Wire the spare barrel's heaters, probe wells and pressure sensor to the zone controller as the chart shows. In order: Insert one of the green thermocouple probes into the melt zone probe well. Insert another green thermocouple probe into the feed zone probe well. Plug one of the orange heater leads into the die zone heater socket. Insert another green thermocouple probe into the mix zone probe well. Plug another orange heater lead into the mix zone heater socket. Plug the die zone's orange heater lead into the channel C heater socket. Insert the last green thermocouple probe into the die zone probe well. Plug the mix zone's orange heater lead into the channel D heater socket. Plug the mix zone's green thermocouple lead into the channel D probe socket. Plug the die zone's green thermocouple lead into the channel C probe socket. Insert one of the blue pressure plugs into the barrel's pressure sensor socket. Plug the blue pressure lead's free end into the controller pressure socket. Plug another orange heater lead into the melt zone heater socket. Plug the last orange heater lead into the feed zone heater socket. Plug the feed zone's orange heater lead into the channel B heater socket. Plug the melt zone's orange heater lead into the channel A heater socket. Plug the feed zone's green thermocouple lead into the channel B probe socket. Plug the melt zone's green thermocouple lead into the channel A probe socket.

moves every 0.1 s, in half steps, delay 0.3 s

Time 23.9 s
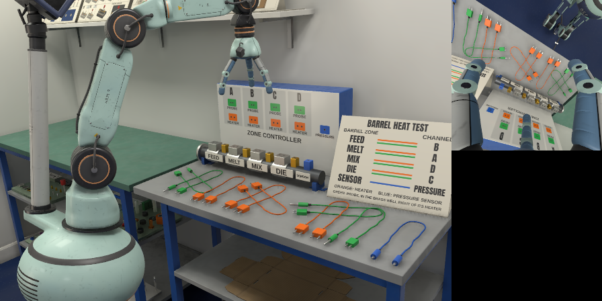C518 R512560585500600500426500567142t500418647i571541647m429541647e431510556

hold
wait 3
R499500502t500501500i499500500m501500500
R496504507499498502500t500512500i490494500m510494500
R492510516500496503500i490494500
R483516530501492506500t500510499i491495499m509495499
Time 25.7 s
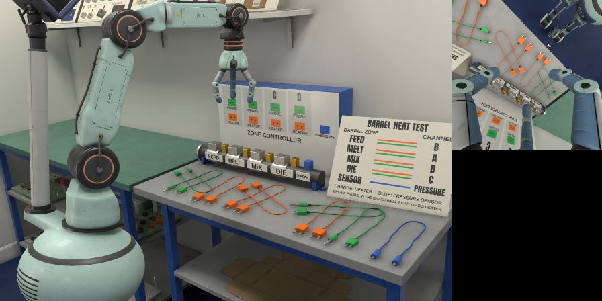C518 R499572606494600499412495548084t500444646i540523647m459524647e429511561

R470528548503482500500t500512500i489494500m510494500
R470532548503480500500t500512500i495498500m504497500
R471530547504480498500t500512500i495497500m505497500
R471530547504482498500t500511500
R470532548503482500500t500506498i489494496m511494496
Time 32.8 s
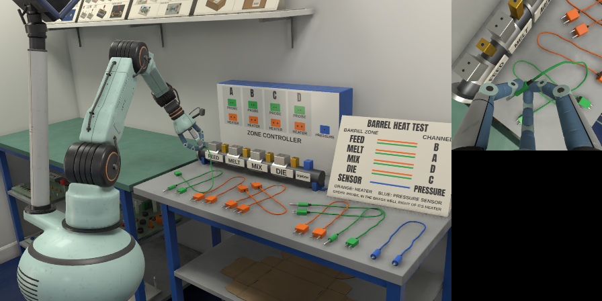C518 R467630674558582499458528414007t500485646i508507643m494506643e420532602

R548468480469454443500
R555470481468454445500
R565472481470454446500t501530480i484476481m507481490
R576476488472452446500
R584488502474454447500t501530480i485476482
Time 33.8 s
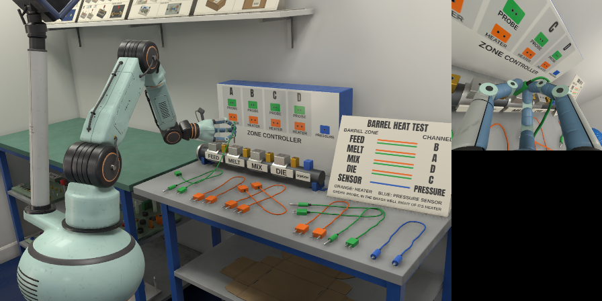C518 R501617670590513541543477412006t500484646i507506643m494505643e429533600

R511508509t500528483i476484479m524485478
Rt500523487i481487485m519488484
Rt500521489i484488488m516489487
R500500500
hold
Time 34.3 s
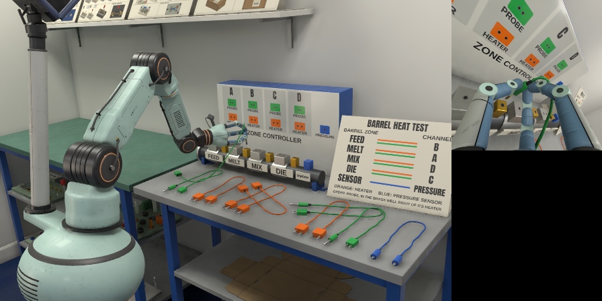C518 R510621676589506545545474415007t500484646i506507643m494506643e437542605

hold
R500502500499500502500
R500504500495500503500
R500506497492502504500
R500510497491502505500
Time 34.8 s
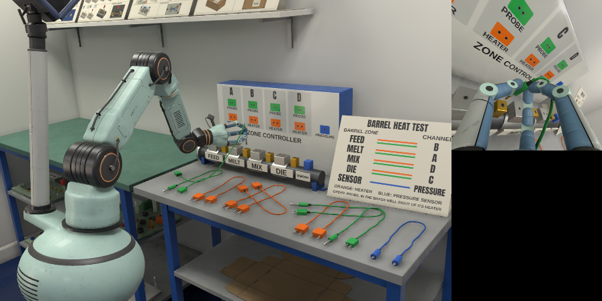C518 R510621676589506545545474415007t500484646i507508643m494506643e437542605

R500514500491502505500
R500516500
R500516500
R501512498
R500508500
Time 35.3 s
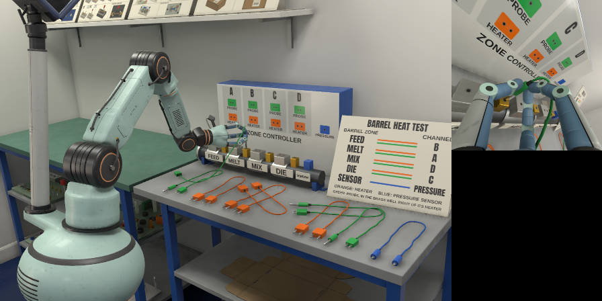C518 R509624676589513543545469416007t500484646i507508643m494506643e436542605

hold
R500500500
hold
hold
R500504500
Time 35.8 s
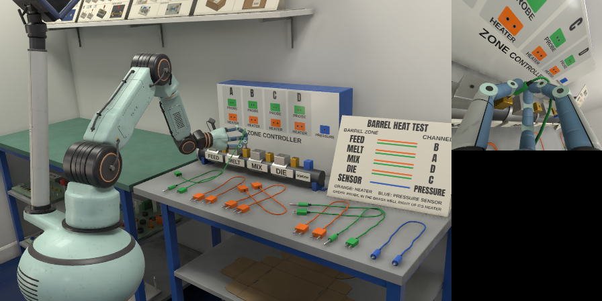C518 R509626675589513543545469416007t500484646i507508643m494506643e437543606

R500510500
R500518500
R500524500t500522488i483486486m517487486
R500530500t500524486i480484483m520485483
R500530500t500526484i477482480m522483480
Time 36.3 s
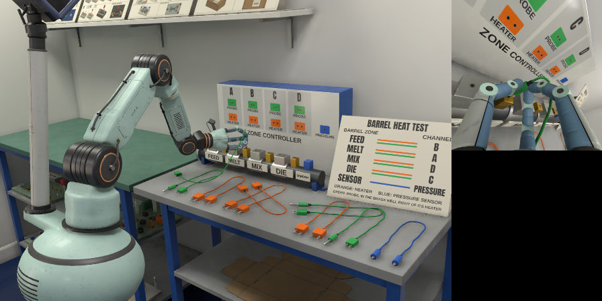C518 R510627675589512543545469416007t500484646i507508643m495506643e437544606

R500532500t500527483i475481477m523482478
R500530500
R501522498i475481478
R500518497
R500512497
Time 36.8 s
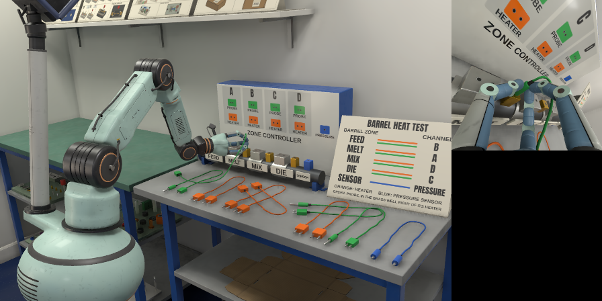C518 R510632676589512543545470416007t500486645i507510644m496508643e438548609

R500504497
R500502497
hold
hold
R500500497
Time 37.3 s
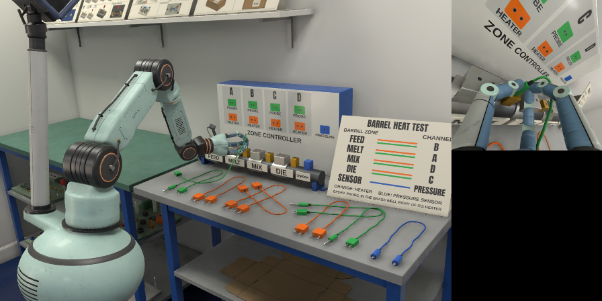C518 R510632676589512544545470416007t500486646i507509643m495508643e438548609

R498498499
R498500499
R500502500t500521488i482485485m519486484
Rt500507497i493495496m507495496
Rt500499500i501500500m499500500
Rt500497500i502501500m497501500
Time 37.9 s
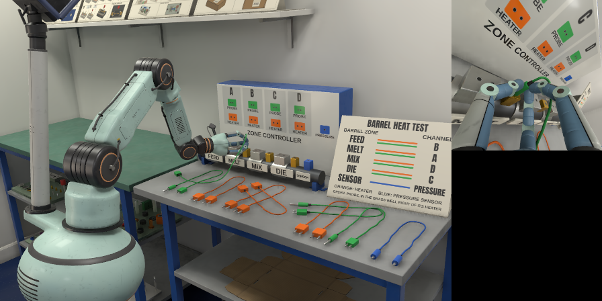C518 R510632676589513543545469416007t500486646i506509643m495507643e438547608

Rt500496500i504502500m496502500
Rt500491500i511503501m486505502
R500500500t500491500i514503502m486505502
Rt500495500i515503502m489503502
Ri512502502
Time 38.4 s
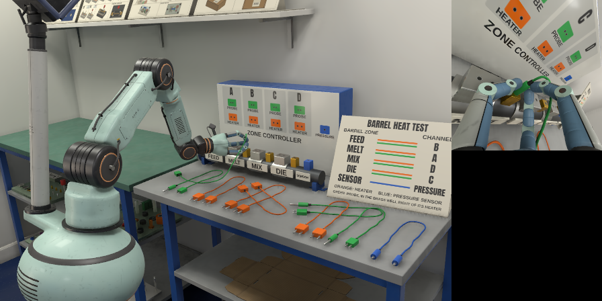C518 R510632675589513543545469416015t500481646i510511644m492509644e438548609

R500500500i509501502m498500501
hold
hold
Ri505501502
R496498499
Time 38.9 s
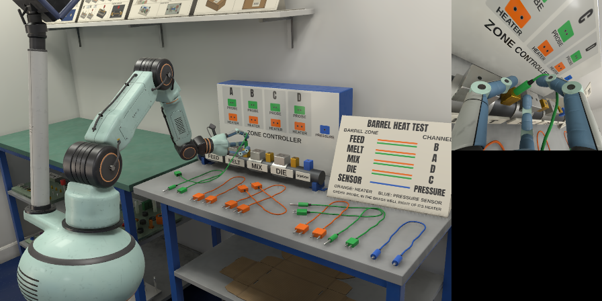C518 R510632675589513543545469416036t500474646i524513646m479513646e438548609

R488496495i504500502
R472494487i503500501
R452492476
R438492469503500505500i498500499
R427492465511504512500i496499499
R429492467525510521500i495499499
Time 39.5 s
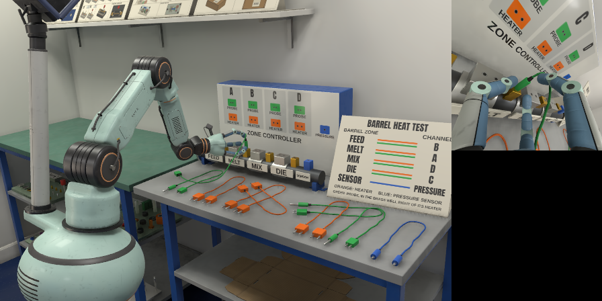C518 R503631672589513544545469416038t500474646i527513648m478513646e435545608

R441496471540518531500
R454498477552524538500
R464498483558530540500
R469498487559532539500
R471498488560534537500
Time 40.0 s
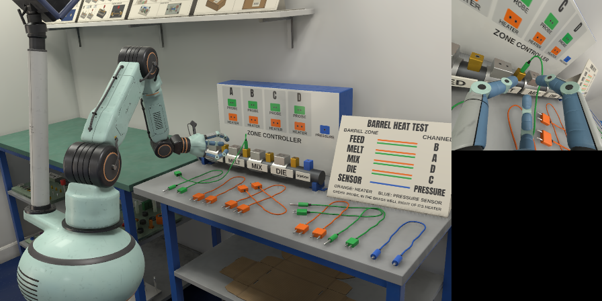C518 R488630665590520539541497409035t500474646i523513647m478513646e427538606

R472498490561536536500
R474496491561536533500
R476498491560538532500
R478498489560540532500
R476498491558540530500
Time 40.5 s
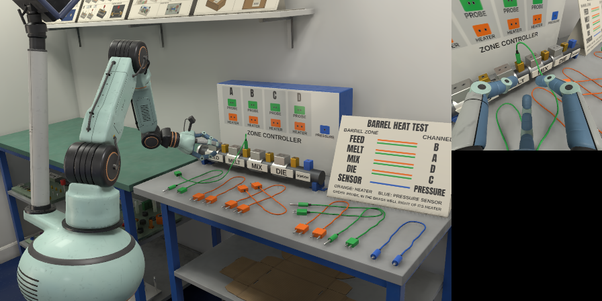C518 R479629661591534525498562422035t500474646i522513647m478513646e420532602

R476498491559542529500
R479500490558544528500
R481500492556546526500
R480500493556548526500
R480498493556548526500
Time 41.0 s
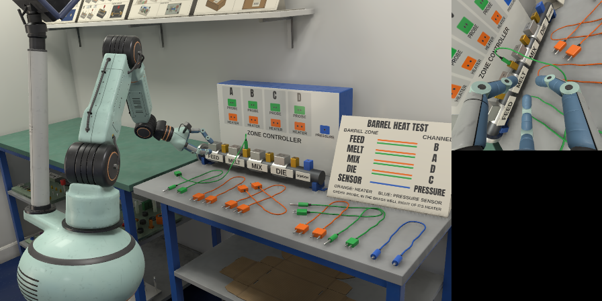C518 R472629658587548513456586475035t500474646i522513647m478513646e417528599

R482500490553548524500
R482500490553552524500
R481500492552554522500
R481500492552556522500
R482502493550556521500
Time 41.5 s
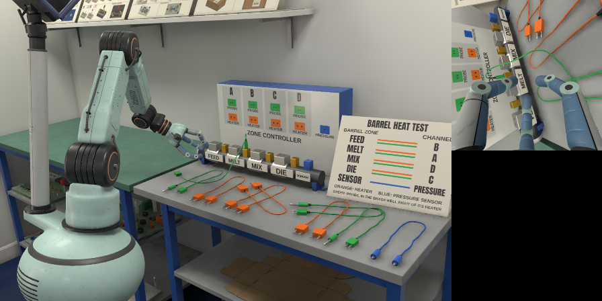C518 R467629655578563503442569543035t500474646i522513647m478513646e416524595

R484500492549558520500
R482502490546558520500
R481502492545560522500
R481502492543562520500
R484502492541564519500
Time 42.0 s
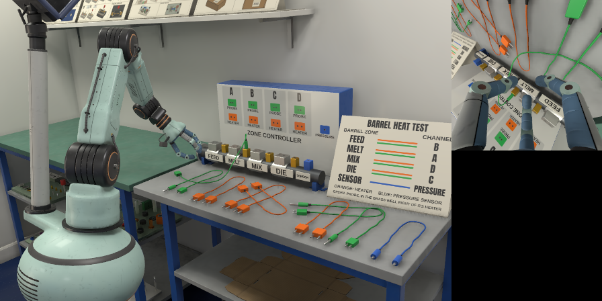C518 R461630653564576497471528591035t500474646i522513647m478513646e417522591

R484504492539566519500
R482504490537564518500
R481504492534566518500
R481506492533568520500
R482508490531568518500
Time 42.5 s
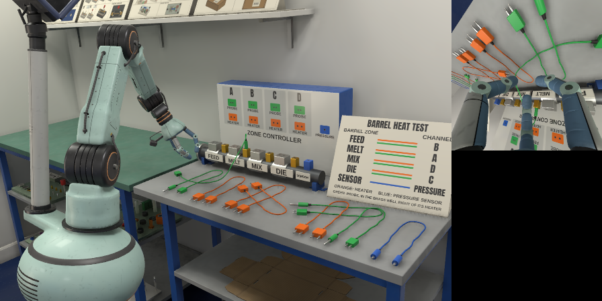C518 R456631651548588495529490595035t500474646i522513647m478513646e418519587

R482508490527570517500
R482508490524572518500
R481510492524572518500
R479510490521572518500
R481512489519574518500
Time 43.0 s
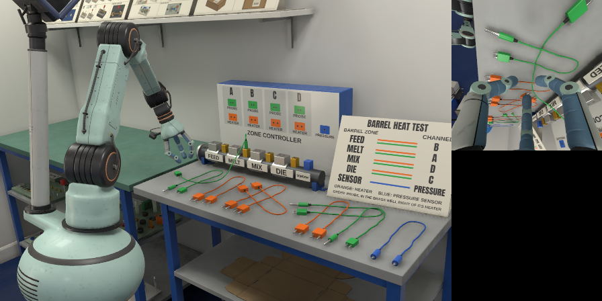C518 R450633648529596495582477552035t500474646i522513647m478513646e419518584

R481516492516574518500
R481518492513574519500
R482520490510574516500
R482526490507574516500
R484534492503566515500
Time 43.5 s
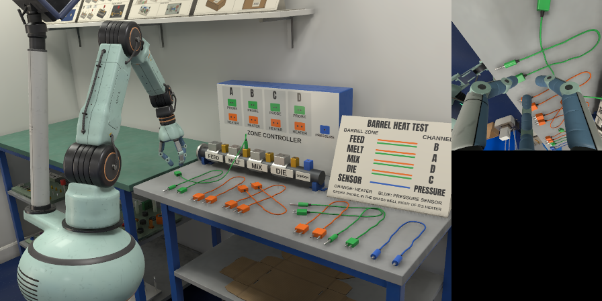C518 R445637646512599498599487489035t500474646i522513647m478513646e421517583

R484546494498554514500
R485546496495536512500
R493538496495516506500
R497524497496504502500
hold
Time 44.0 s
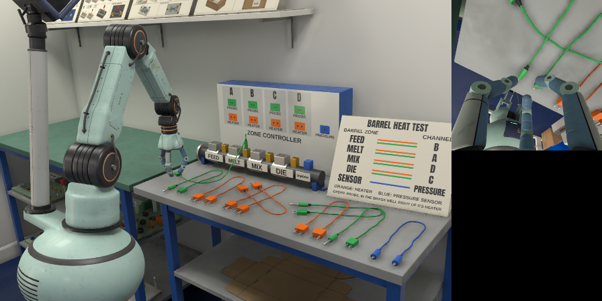C518 R439646644497600497576500435035t500474646i522513647m478513646e424520586

hold
hold
R502512501499498502500
R503524503
R504532501
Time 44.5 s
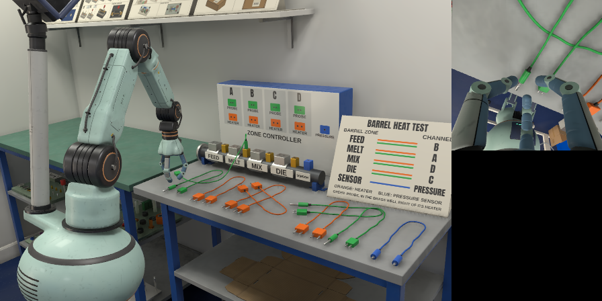C518 R439650643495600495573500432035t500474646i522513647m478513646e425523590

R503532500500498500500
R500526500
R500518500t500504500i495497500m504497500
hold
R500504500t500504500i495497500m504497500
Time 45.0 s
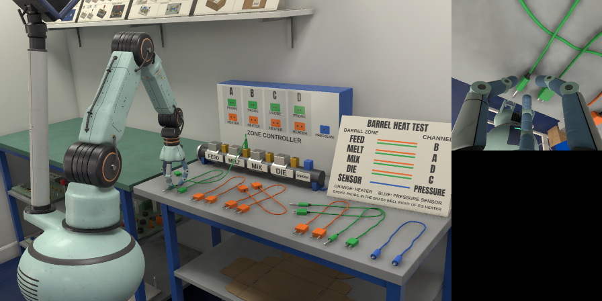C518 R439658644495600494574500433035t500474646i522513647m478513646e427527594

R500504500t500504500i495497500m504498500
Rt500504500i495497500m504498500
R498504499t500504500i495498500m504498500
R498506499t500504500i495498500m504498500
R498506499t500499500i501500500m504497500
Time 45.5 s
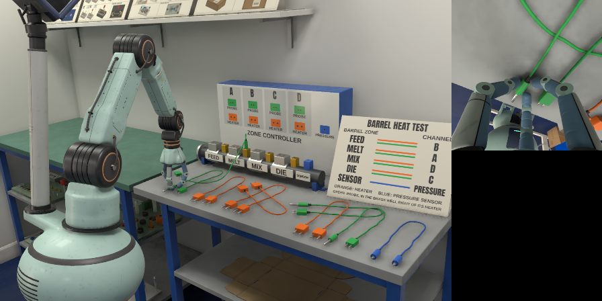C518 R439659644495600494574500433022t500480646i515509647m484509647e427528595

R498508499t500505498i494496497m506496497
Rt500516492i481489488m518489488
R498508499t500526485i471483478m527484478
Rt500528482i471481474m525484478
Rt500528483i474480476m519484483
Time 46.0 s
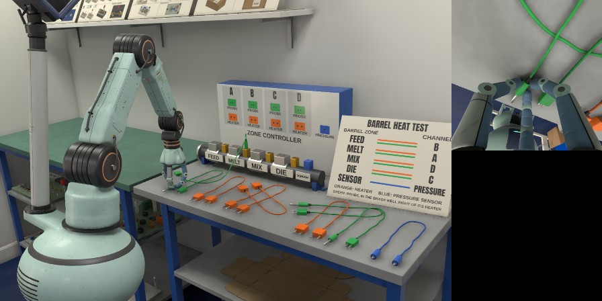C518 R439659644495600495574500433011t500482646i510507645m492506644e427528595

R500502497t500526484i475479476
R500498497i476479477m522484479
R501490498i477479478
R500480500
R500476500
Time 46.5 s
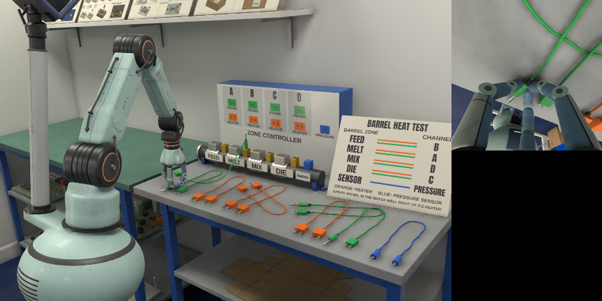C518 R439660644495600494574500433007t500484645i507508644m496506642e427528595

R500478500i477478478m522483479
R500486500
hold
hold
R502484501506500499500i478477478
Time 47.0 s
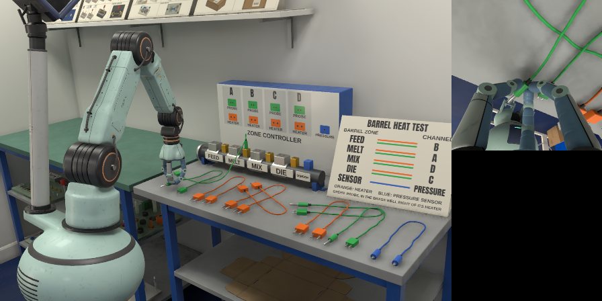C518 R439655643495600494574500433006t500484645i507507644m496506642e426526593

R505464504513500497500
R514440509528500492500
R521424518542498488500
R531418528555496481500
R539422538560496475500
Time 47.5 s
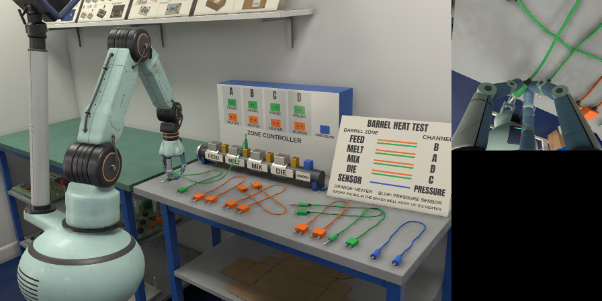C518 R441647645498600505574505433006t500483645i508507644m497506642e424520585

R548430543560498469500
R549440551558498465500i478477478m520483479
R552450556552498460500
R558458556547500456500
R562466560543504452500
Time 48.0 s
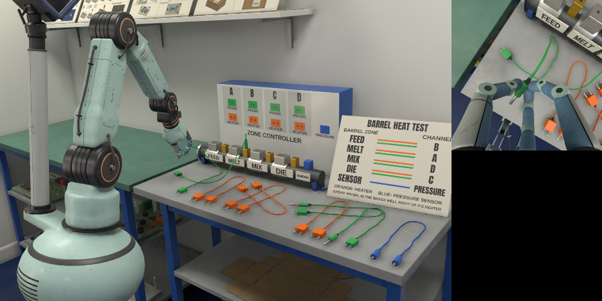C518 R452627657520581555580519443006t500483645i508506644m497505642e419510568

R561472564540506450500
R566480571535510446500i479477479
R569490576532512443500
R568502578528514448500
R563516574524516455500
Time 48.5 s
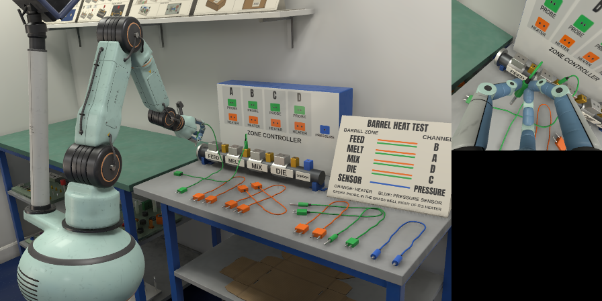C518 R470616674549540577583503445006t500483645i509506644m498505642e424517581

R555526565520514467500m517482481
R544534550514510480500
R528530532i474481478m511482484
R515522520503502497500i471483477m507483488
R505512509t500522486i464484472m505495496
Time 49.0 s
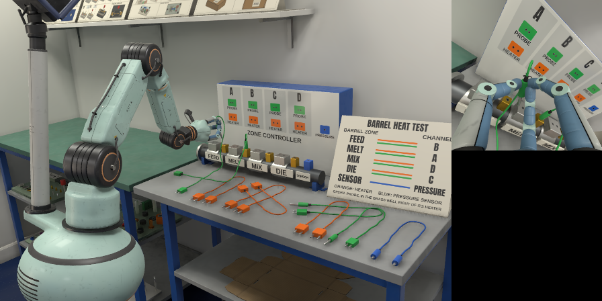C518 R486618691567505574574487434009t500483645i514501645m505505638e432539604

Rt500518489i464481471m500502504
hold
Rt500516490i465477469m499501502
Ri466475468m500500499
hold
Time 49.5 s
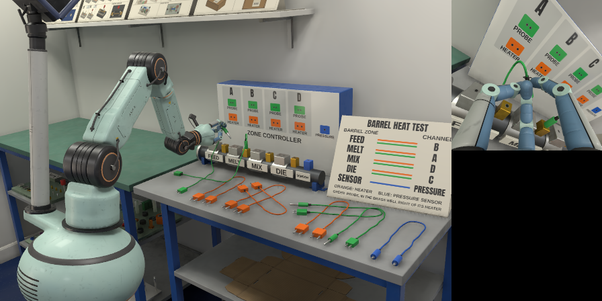C518 R488621694568503574573486433010t500492642i514508647m513492629e433543607

hold
hold
R492494491497498503500t501516490i469473468m499500501
R480490480495496509500t500515492i481485483m500500503
R463486466489492522500t500518490i479483480m503498501
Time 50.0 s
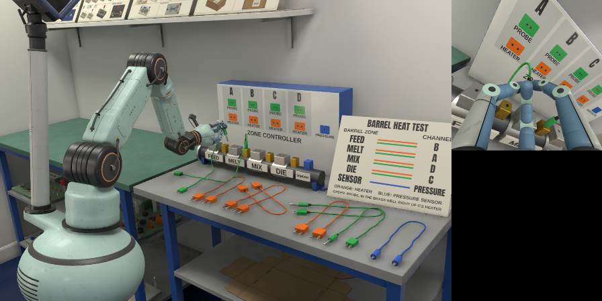C518 R488621694568503574573486433001t500494641i500504641m514493628e433543607

R449486455485488537500t500499505i507499506m482510518
R443492447479488550500t500500505i510497507m482510518
R447500451478490552500t500502502i509496504m484509514
R469502472487494531500t500508497i499492498m491505508
Rt500502500i502495501m485507511
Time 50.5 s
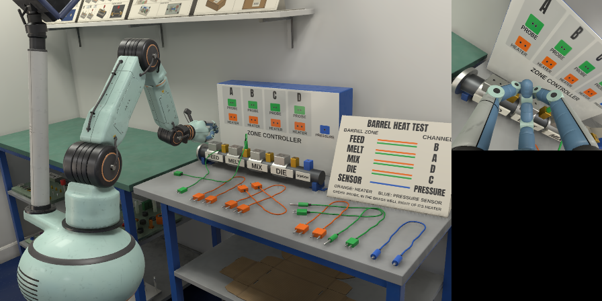C518 R478619685558528577580499440002t500493646i499507644m512494635e428527594

R500502503
Rt500503499i501494500m486506510
hold
Rt500504498
hold
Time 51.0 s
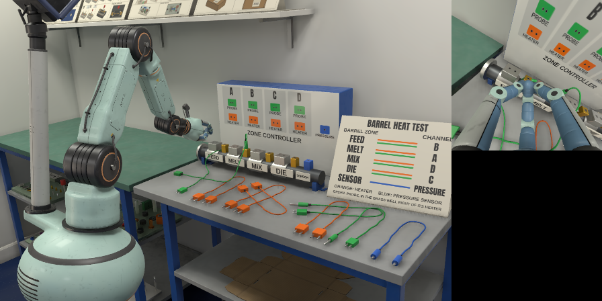C518 R473620681551539576581507442002t500493648i503508648m511496637e427522588

Ri499494498
hold
hold
Rt500504498
hold
hold
hold
Ri499493498
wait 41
R491510498494498501500
R483522499487498503500i498495498
R473542501475496508500t500500498i501497499m484506509
R469560506464494512500t500499498i502497499m482507509
R471568512463492516500t500485499i514504499m471514509
